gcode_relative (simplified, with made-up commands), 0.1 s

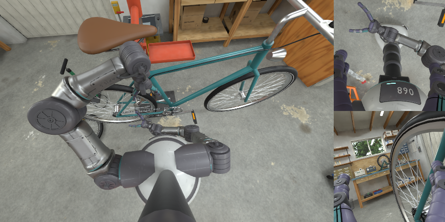R 282 166 940, 41 79 46, 91 -35 -21, 83, tips 0 -50 96, 8 49 97, -8 49 97. L 268 43 1209, 0 0 -100, 0 -100 0, 83, tips 0 50 96, 8 -49 97, -8 -49 97. Camera 38 -7 1583, 39 -5 -92, -12 -99 0

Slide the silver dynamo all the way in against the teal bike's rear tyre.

T1 G91 G1 X9.1 Y-0.4 Z0.2
